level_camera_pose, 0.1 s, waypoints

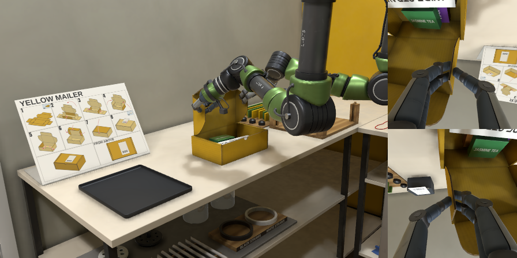R 186 320 1498, -63 63 45, -62 -7 -78, 0, tips 0 -8 144, 12 7 146, -12 5 146. L 14 320 1351, -34 63 70, -87 7 -49, 0, tips 0 7 144, 12 -7 146, -12 -6 146. Base. Camera 1306, -1 28 96, 100 5 0
R546580624437563545438493422000t500500500i500500500m500500500 L503580588466563570413507451000t500500500i500500500m500500500 B500500500

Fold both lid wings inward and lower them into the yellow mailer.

R545580623440564548433492426000t500521488i500481489m500483490 L505580589462564567417508446000t500480489i500520488m500517491 B499500500
